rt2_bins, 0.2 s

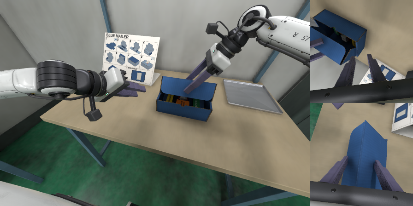R 585 -10 157, 5 50 -87, 100 -1 5, 77. L 486 183 151, 74 -34 -58, -12 78 -61, 35. Base. Head 15 42. Camera 150 22 419, 72 20 -67, 27 -96 0

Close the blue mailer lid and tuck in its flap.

0 128 128 119 128 116 128 107 116 135 132 84 145 128 185 128 128 128 128 128
